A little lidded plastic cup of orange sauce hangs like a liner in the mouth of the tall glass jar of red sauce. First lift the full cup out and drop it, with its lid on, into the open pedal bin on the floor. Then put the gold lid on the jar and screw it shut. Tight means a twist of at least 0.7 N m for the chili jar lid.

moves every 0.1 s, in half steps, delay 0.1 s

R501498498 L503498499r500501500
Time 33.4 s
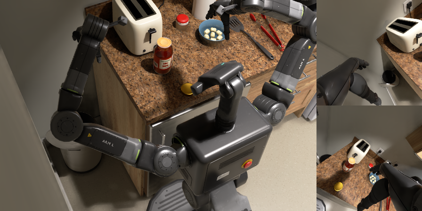C555 R564728500500600500452500588096t515488623i521606624m504606625r487607622l472604602e643718494 L452746484500600500548500412096t515512623i521394624m504394625r487393622l472396602e442741401

L517504510500502500500t500494501i500506501m500506500r500506500l500504502
L542512527500508500500t500489501i500511501m500512500r500512500l500509504
L567518544500512500500t500488501i500512501m500512500r500512500
L581522552500514500500t500494500i500505500m500505500r500505500
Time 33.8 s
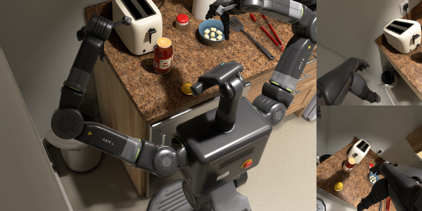C555 R564728500500600500452500588096t515488623i521606624m504606625r487607622l472604602e643718494 L459748489500600500544500410082t515502624i521405626m504404625r488404622l472403606e443740405

L588526556500514500500t500495500i500504500m500505500r500504500l501504502
L588526556500516500500t500491501i500504500m500503500r500503500
L587526557500516500500t500498500i500501500
L587526557502516501500t500493500i500503500m500501500e530490559
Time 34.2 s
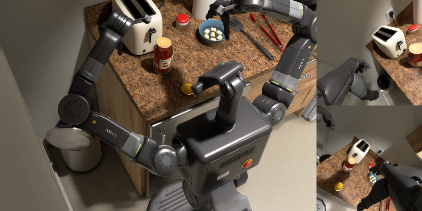C555 R564728500500600500452500588096t515488623i521606624m504606625r487607622l472604602e643718494 L476753500500600499534499406070t515494625i521410626m504409625r488408622l473407608e447739417

L588526556502516501500t500503500i500499500
L586526555501516498500t500503500
L586526555501516498500i500499500
L588526556500514500500
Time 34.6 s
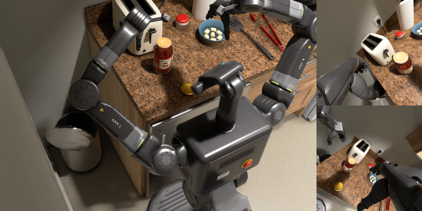C555 R564728500500600500452500588096t515488623i521606624m504606625r487607622l472604602e643718494 L494759512500600500523500403073t515497625i521409626m504409625r488409622l473407608e454738430

L584526554500514500500
L579524548503514499500
L570520543503512499500
R499498497 L561516538503510499500
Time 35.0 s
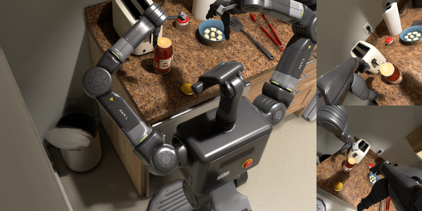C555 R564728500500600500452500588096t515488623i521606624m504606625r487607622l472604602e643718494 L510764523500600500514500401073t515497625i521409626m504409625r488409622l473407608e463739442

L547514530500508500500
L538512522500508500500
L524506514
L511502504
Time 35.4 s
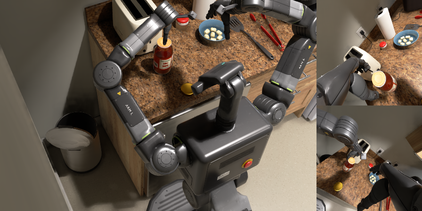C555 R564728500500600500452500588096t515488623i521606624m504606625r487607622l472604602e643718494 L519767529500600499509499400073t515497625i521409626m504409625r488409622l473407608e469740448

hold
hold
L498496496
L499500497
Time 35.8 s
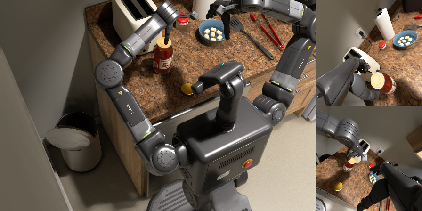C555 R564728500500600500452500588096t515488623i521606624m504606625r487607622l472604602e643718494 L519767529500600500509500400073t515497625i521409626m504409625r488409622l473407608e470740448

L503516499501502498500
L506534501
L504542500
L503538499
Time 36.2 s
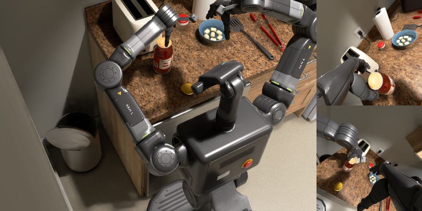C555 R564728500500600500452500588096t515488623i521606624m504606625r487607622l472604602e643718494 L520773530500600500508500400073t515497625i521409626m504409625r488409622l473407608e468743448

L502528497
L500520496
hold
L499502497
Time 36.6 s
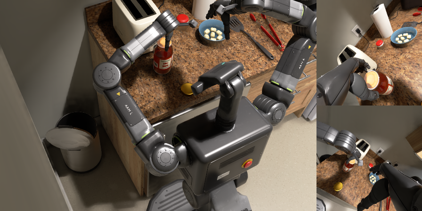C555 R564728500500600500452500588096t515488623i521606624m504606625r487607622l472604602e643718494 L520778529500600500508500400073t515497625i521409626m504409625r488409622l473407608e467745449

L499498497
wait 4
L499494495
hold
L499496495
